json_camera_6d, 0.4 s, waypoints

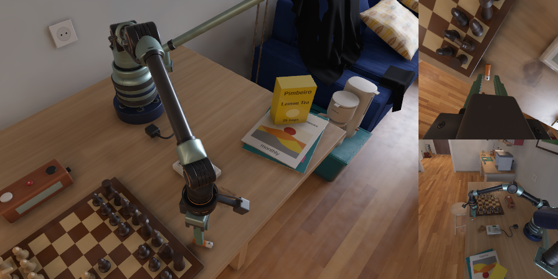R -17 215 690, 0 67 74, 30 -71 64, 26. Camera 710, -1 -68 -73
{"arm": {"position": [-0.017, 0.215, 0.690], "rotation": [-0.955, -0.219, 0.201, 0.297, -0.708, 0.641], "gripper": 0.026}}

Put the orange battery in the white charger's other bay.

{"arm": {"position": [-0.016, 0.245, 0.720], "rotation": [-0.958, -0.209, 0.198, 0.288, -0.706, 0.647], "gripper": 0.026}}
